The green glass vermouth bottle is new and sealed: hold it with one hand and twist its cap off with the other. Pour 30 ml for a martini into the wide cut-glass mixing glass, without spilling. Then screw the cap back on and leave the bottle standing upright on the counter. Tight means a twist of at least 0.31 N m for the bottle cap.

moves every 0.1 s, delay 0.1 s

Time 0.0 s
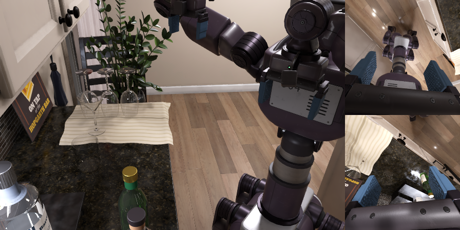C532 R511562472500600500576501435094e497553550 L561575382499600500424499565094e632552336

hold
R499502496499502499500
R498504491497506498500
R497508481494513496500
R495512471490519494500
R494515461487524491500
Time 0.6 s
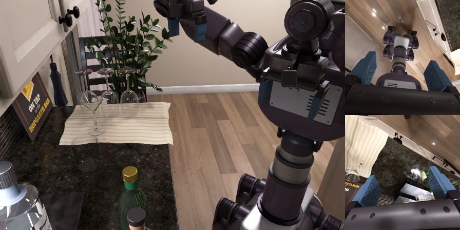C532 R510565467503600494568494427094e497553549 L561575382499600500424499565094e632552336

R492517456485528490500
R491517452484530489500
R489516450484530489500
R488512448483530489500
R486508446483530489500
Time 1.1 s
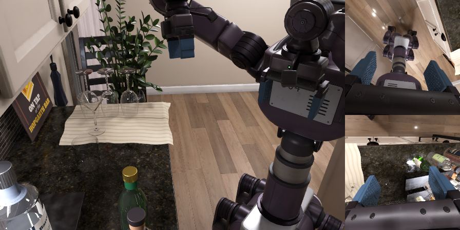C532 R505573445510594466524465409094e495551545 L561575382499600500424499565094e632552336

R486507446482529488500
R486510446481527485500
R491519449479522481500
R496529454478517478500
R500538460477512475500
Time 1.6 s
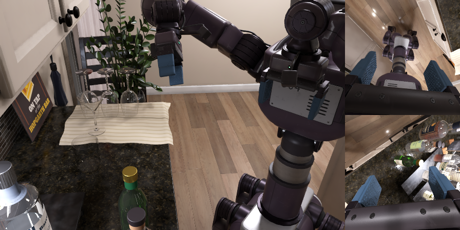C532 R498580419509575435473439426094e491547536 L561575382499600500424499565094e632552336

R503542465477510474500e488510483
R501538473480509477500e489509483
R500529482485507483500
R498521488489506487500
R498519491491506489500
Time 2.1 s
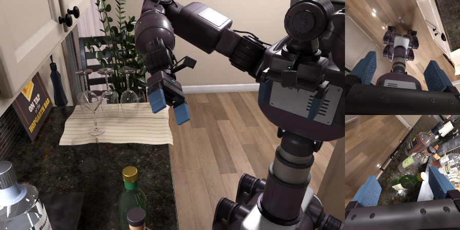C532 R499597404519545413440435453094e486552529 L561575382499600500424499565094e632552336

R496520491491507489500
R493526491490511485500
R490534490488514481500e486531487
R486539492487518478500e486532485
R483541494487520477500
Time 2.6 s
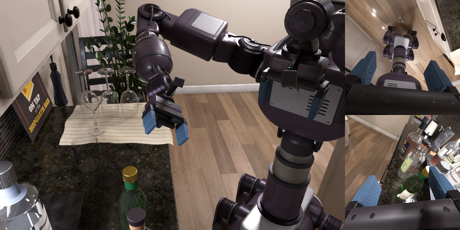C532 R496611400512523403419446477094e480564524 L561575382499600500424499565094e632552336

R480543497488523476500
R479544497488524476500
R480543498488523477500
R482539498489520479500
R485531499491516483500
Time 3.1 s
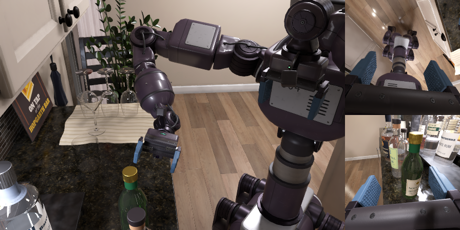C532 R487630398483505402404479516094e474582514 L561575382499600500424499565094e632552336

R489522499494512488500
R494513500497507493500
R498505500499503497500
hold
hold
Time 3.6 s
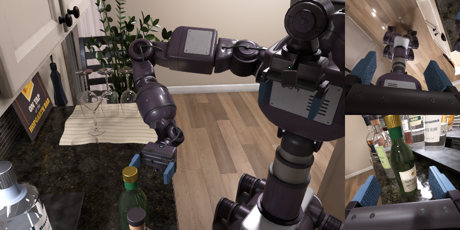C532 R483640398465500406406500535094e473592509 L561575382499600500424499565094e632552336

hold
R499504496
R497509491e499504489
R495516484
R493521478
R491525472
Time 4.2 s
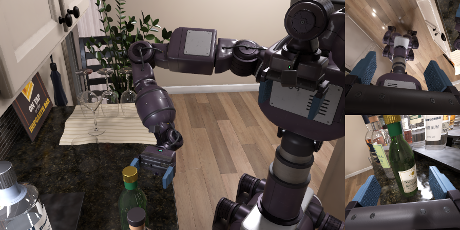C532 R482642396466500406406500534094e472594506 L561575382499600500424499565094e632552336

R489524468
R488519465e502517468
R488513465e503512469
R490506470e503507474
R492503476
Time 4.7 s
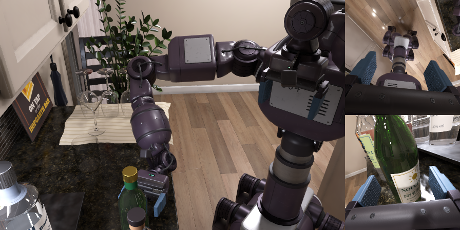C532 R476654379466500406406500534094e473603491 L561575382499600500424499565094e632552336

R494502483
R495501487
R497500493
hold
hold
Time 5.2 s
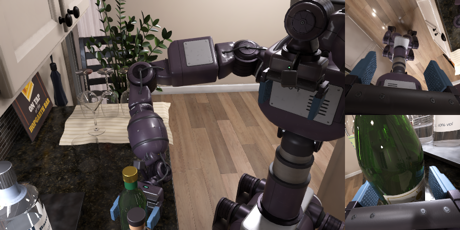C532 R473655371465500406406500535094e474605484 L561575382499600500424499565094e632552336

R500500500500500500460
R500500500500500500460
R500500500500500500460
hold
R500500500500500500460
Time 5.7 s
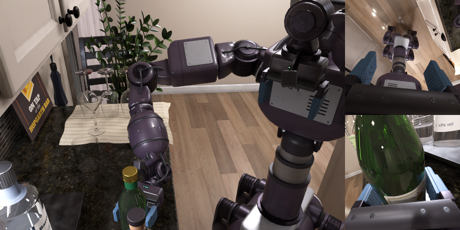C532 R473654371466500406406500534073e474605484 L561575382499600500424499565094e632552336

R499501500500500500490
R499500500500500500490
R499500500500500500490
hold
hold
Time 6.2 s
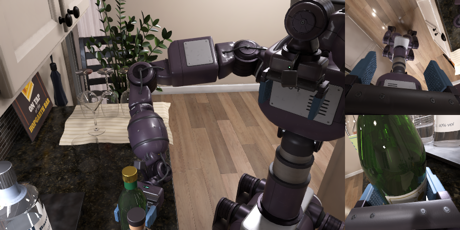C532 R473654371466500406406500534073e474605484 L561575382499600500424499565094e632552336

hold
hold
R499496500 L493503501500502500500e496495503
R500492501 L484506501500503500500e493491507
R504484504 L472510502500506500500e480496508
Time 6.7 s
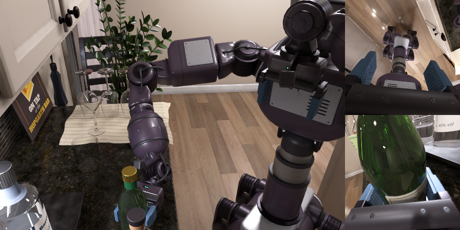C532 R473654371466501406406500534073e474605485 L560576382499600500425499566094e631552337

R510479508499500500500 L462514503500509500500e468503510
R520483517 L452519504500511500500
R526492523 L444522504500512500500
R528498525e499497512 L440523505499513500500
R524499521 L440523505499514500500
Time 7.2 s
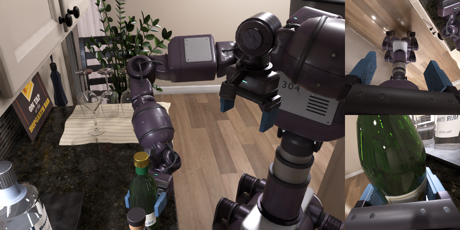C532 R481648378465500406406500535073e473601490 L538584384500600501437499577094e615554343

R517499515 L441522504500514500500
R511499509 L441523504500513500500
R505498504 L440523504500513501500
L441522505499513501500
L447520504499513501500
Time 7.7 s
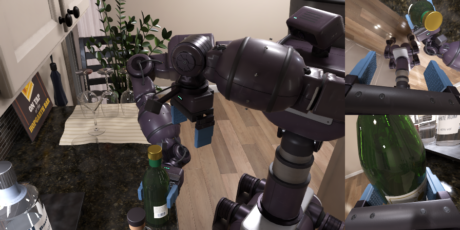C532 R487648383465500406406500535073e472601493 L511594386501600501454500589094e591562357

L454517504499511501500
R500499500 L465513502500508501500
L477509502500505501500
L489504501
hold
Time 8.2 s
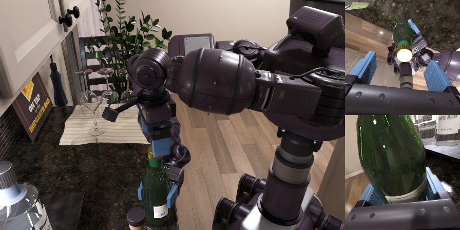C532 R488648383466500406406500534073e472601493 L489602388500600500470500595094e575568377

hold
hold
L500503500500500500463
L499508501
L499515501
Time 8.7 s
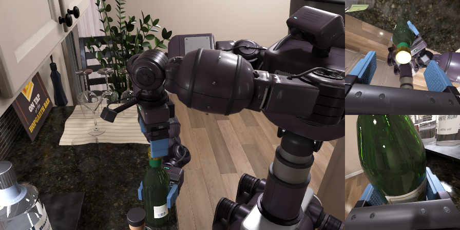C532 R488648383466500406406500534073e472601493 L489603388500600500470500595094e575568378

L499521501
L500525501
L501524501
L501518500
L500512500
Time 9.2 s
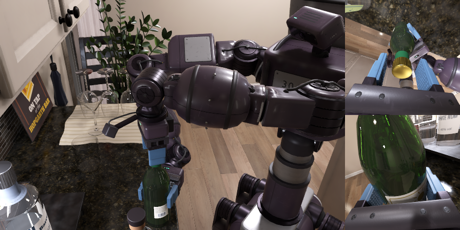C532 R488648383466500406406500534073e472601493 L489612388500600500470500595057e574573377

L500506500
hold
hold
L501499500500500500460
L500499500500500500460
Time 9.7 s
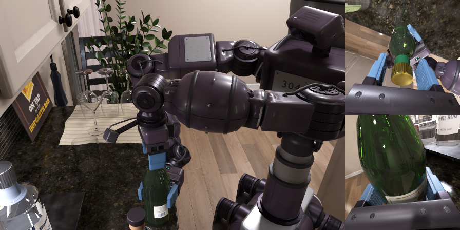C532 R488648383466500406406500534073e472601493 L489616388500600500470500595057e574575376

L500499500500500500460
L500500501500500500460
L501500501500500500466
hold
hold
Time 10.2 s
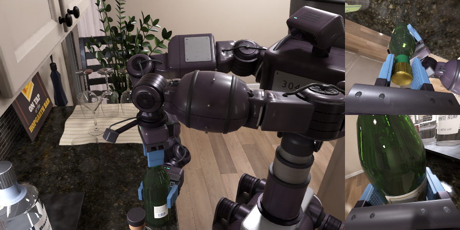C532 R488648383466500406406500534073e472601493 L489616388500600500470500595033e574575376

hold
L500500500500479500500
L500499500500458500500
L500499501500444501500
L500499501500442501500
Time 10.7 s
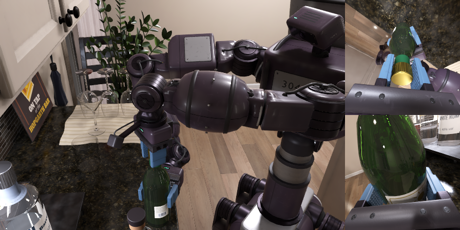C532 R488648383467500406406500533073e472601493 L489616388500600500439500579033e574575376

L500500501500443501500
L500500501500444501500
L500500501500444501500
L500499501500444501500
L499499501500444501500
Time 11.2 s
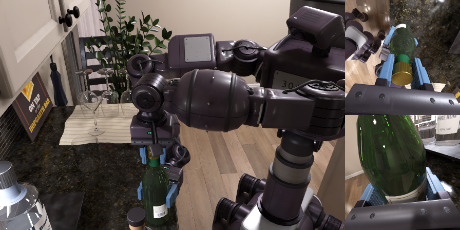C532 R487648384465499406406501535073e472601493 L489616388501600500400501504033e574574376

L499499501499444502500
L499500501499444502500
L499500501499444502500
L499500500499444502500
L498499500499444502500
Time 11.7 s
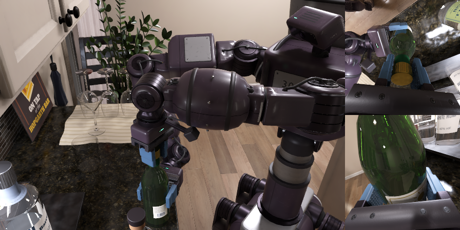C532 R487648383465500406406502535073e472601493 L489615388502600500448501415033e574572377

L498499500499444502500
L498499500498443502500
L499500499498444502500
L499500499498444502500
R503498501500500502500 L499500498498444502500
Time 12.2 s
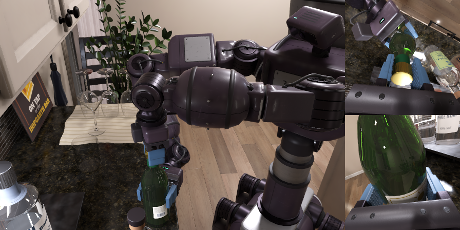C532 R487648383465501406406502535073e472601493 L489615388502600501531500405033e574571377

L499499498498443502500
L499499498498444501500
L499500498498444501500
L499500498498444501500
L499499498498443501500
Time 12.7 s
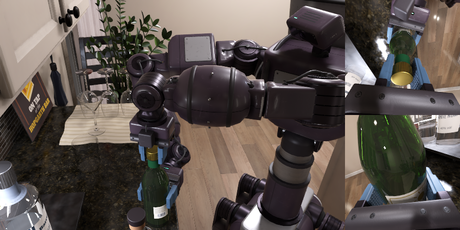C532 R487649383465501406406501535073e472600493 L489615389500600502598500480033e575569377

L500499497498444501500
L500499497498447500500
L500500498498465500500
L500500498499485500500
hold
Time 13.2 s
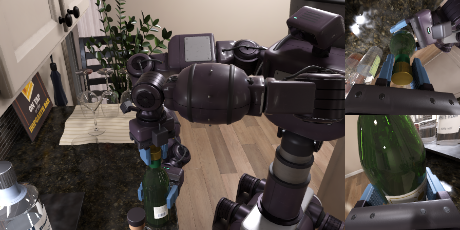C532 R487648383466501406406500534073e472600493 L489615388500600501583499555033e575567378

hold
L501500498499500500512
hold
hold
hold
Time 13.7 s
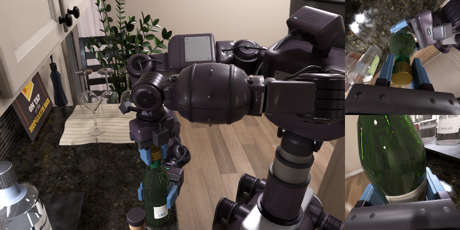C532 R487648383465501406406500535073e472601493 L489615388500600501583500556039e575567378

hold
hold
L500499502500510500500
L501499504500526500500
L501499504500540500500
